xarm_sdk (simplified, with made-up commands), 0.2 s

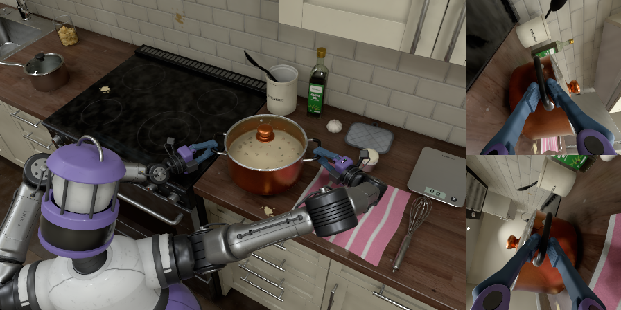R 334 -670 118, 92 39 -9, -5 -11 -99, 11. L 462 -348 119, 39 -92 -8, -5 -11 99, 11. Camera -495 -273 1056, 69 -10 -72, -22 -97 -7
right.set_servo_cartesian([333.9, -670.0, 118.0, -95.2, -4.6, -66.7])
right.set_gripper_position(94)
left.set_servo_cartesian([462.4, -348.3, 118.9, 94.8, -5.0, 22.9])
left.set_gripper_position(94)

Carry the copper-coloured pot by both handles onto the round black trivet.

right.set_servo_cartesian([331.7, -667.9, 117.5, -94.8, -5.1, -66.7])
right.set_gripper_position(3)
left.set_servo_cartesian([460.4, -345.9, 117.3, 94.3, -5.3, 22.9])
left.set_gripper_position(0)
